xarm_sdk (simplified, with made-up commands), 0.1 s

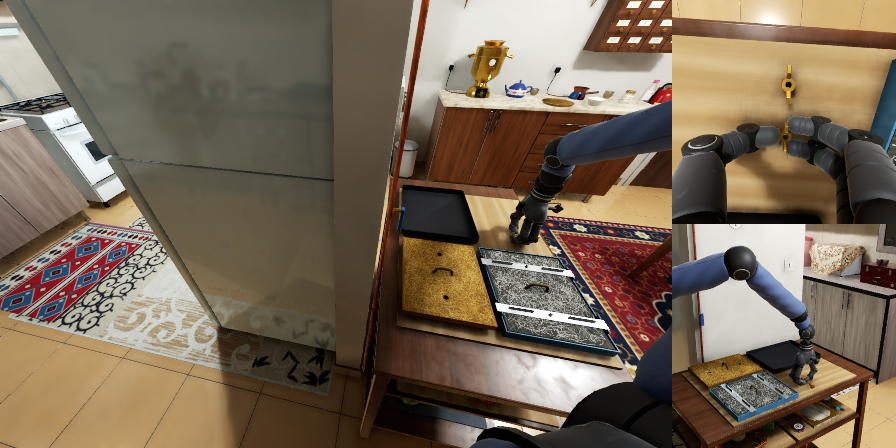R 658 -833 14, 0 1 -100, -91 42 1, 6, tips 0 -15 158, 15 13 160, -15 13 160. Base. Camera 138 -28 654, 75 -16 -64, -22 -98 -1
arm.set_servo_cartesian([658.0, -833.1, 14.1, 179.6, 0.4, -114.6])
arm.set_gripper_position(31)
arm.move_thumb(0.0, -15.4, 158.2)
arm.move_index(15.2, 12.8, 159.9)
arm.move_middle(-15.2, 12.6, 159.8)
base.move(0.0, 0.0, 0.0)

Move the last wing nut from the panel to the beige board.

arm.set_servo_cartesian([658.2, -832.8, 13.1, 179.7, 0.4, -114.6])
arm.set_gripper_position(54)
arm.move_thumb(0.0, -18.4, 158.2)
arm.move_index(15.2, 15.8, 159.9)
arm.move_middle(-15.2, 15.6, 159.8)
